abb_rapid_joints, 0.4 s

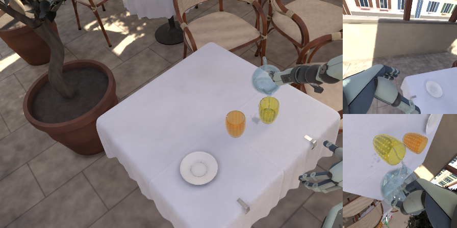R joints 146 -10 -21 120 16 15 -52, 490 -444 195, 2 -91 -42, 92 18 -35, 0, tips 13 32 103, 17 43 105, 4 44 105, -10 52 101. L joints 161 24 64 99 71 -20 58, 505 97 438, 46 -58 -67, -58 -77 27, 81, tips 13 10 103, 18 -89 104, 3 -89 105, -11 -90 102. Torso joints 622. Camera 695 454 1060, 19 -62 -76, -98 -10 -16
T_ROB_R: MoveAbsJ [146.1,-9.9,-21.4,120.2,15.6,15.4,-51.5], vmax, fine, tool0;
T_ROB_R: g_MoveTo 0.0;
T_ROB_R: Set_thumb [13.5,32.5,103.5];
T_ROB_R: Set_index [16.7,43.1,104.7];
T_ROB_R: Set_middle [4.1,43.7,104.8];
T_ROB_R: Set_ring [-10.4,52.3,101.3];
T_ROB_L: MoveAbsJ [160.8,23.8,64.3,98.9,71.3,-20.2,58.0], vmax, fine, tool0;
T_ROB_L: g_MoveTo 80.6;
T_ROB_L: Set_thumb [12.6,10.3,103.3];
T_ROB_L: Set_index [17.8,-89.0,104.3];
T_ROB_L: Set_middle [3.4,-89.5,105.3];
T_ROB_L: Set_ring [-10.6,-90.1,102.1];
Set_torso [622.2];

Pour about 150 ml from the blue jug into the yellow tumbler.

T_ROB_R: MoveAbsJ [145.2,-10.8,-18.7,121.1,20.9,17.6,-49.1], vmax, fine, tool0;
T_ROB_R: Set_thumb [16.9,48.3,96.7];
T_ROB_R: Set_index [17.3,35.1,101.4];
T_ROB_R: Set_middle [4.1,39.2,102.5];
T_ROB_R: Set_ring [-10.4,49.3,100.3];
T_ROB_L: MoveAbsJ [160.8,23.9,64.3,99.1,71.2,-20.1,58.1], vmax, fine, tool0;
